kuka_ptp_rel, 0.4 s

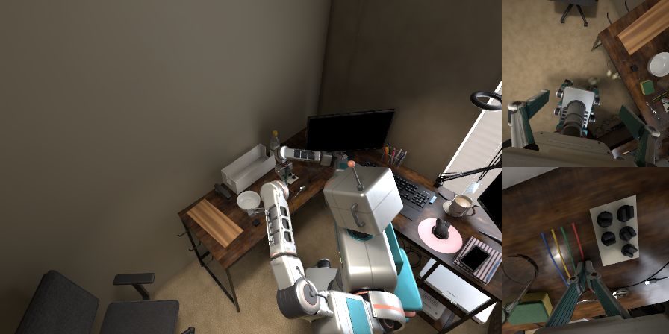R joints -16 64 31 106 123 -132 -80, 357 -617 19, -9 10 -99, -75 -66 0, 3. L joints 141 9 -89 88 -90 121 -139, 419 -11 424, 0 0 -100, 0 -100 0, 144. Torso joints 213. Camera 412 604 1462, 9 -69 -72, -100 -7 -6

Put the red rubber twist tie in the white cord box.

R: PTP_REL {A1 -7.13, A2 7.52, A3 12.43, A4 0.22, A5 12.84, A6 -4.43, A7 7.02}
R: GRIP(5.0)
L: PTP_REL {A1 -0.08, A2 -0.05, A3 -0.06, A4 -0.07, A5 -0.01, A6 -0.03, A7 -0.03}
